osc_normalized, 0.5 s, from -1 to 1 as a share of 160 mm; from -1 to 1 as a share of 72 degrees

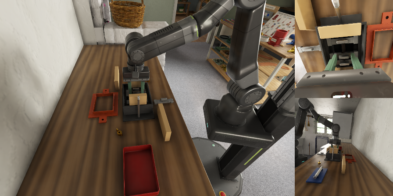R 565 90 63, 0 0 -100, 95 31 0, 44. Base. Camera 435 614 502, 11 -74 -67, -98 -17 3

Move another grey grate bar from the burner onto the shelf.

[0.001, 0.000, -0.001, -0.001, 0.002, 0.005, 0.92, 0.000, 0.000, 0.000]
